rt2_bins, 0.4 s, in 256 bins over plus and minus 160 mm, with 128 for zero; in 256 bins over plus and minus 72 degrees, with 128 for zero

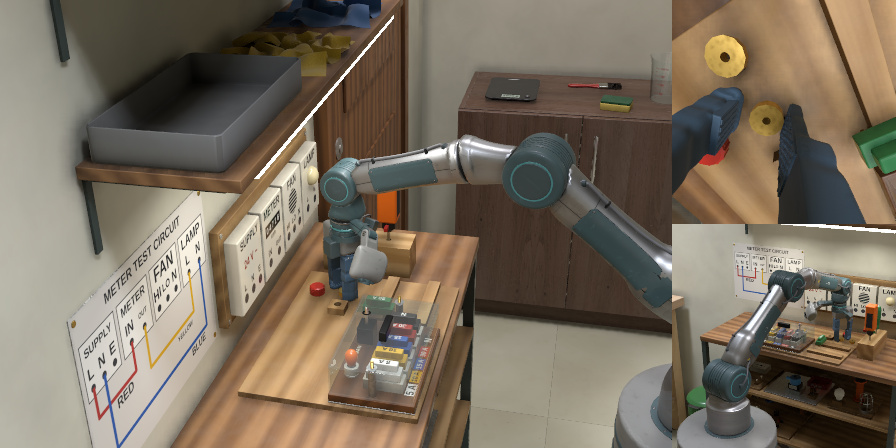R 624 -349 26, 0 0 -100, -41 91 0, 35. Base. Camera 740 1211 984, -5 -89 -45, -100 8 -4

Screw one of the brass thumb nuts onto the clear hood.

0 128 127 126 128 128 128 200 128 128 128
